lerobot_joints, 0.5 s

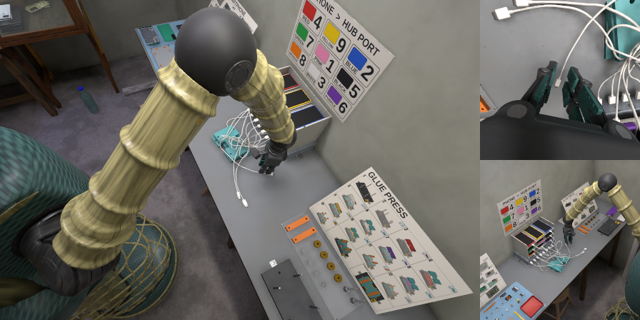R joints 140 10 -14 111 7 -32 33, 662 -392 78, -4 5 -100, 83 55 0, 22. Torso joints 653. Base. Camera 191 -501 943, 44 21 -87, 59 -80 10
{"j1.pos": 140.4, "j2.pos": 9.6, "j3.pos": -13.9, "j4.pos": 110.8, "j5.pos": 7.1, "j6.pos": -31.8, "j7.pos": 33.5, "grip.pos": 20, "t1.pos": 653.4, "forward.pos": 0.0, "left.pos": 0.0, "turn_left.pos": 0.0}

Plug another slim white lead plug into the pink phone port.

{"j1.pos": 135.7, "j2.pos": 10.8, "j3.pos": -13.1, "j4.pos": 108.5, "j5.pos": 7.6, "j6.pos": -29.3, "j7.pos": 33.3, "grip.pos": 20, "t1.pos": 653.4, "forward.pos": 0.0, "left.pos": 0.0, "turn_left.pos": 0.0}
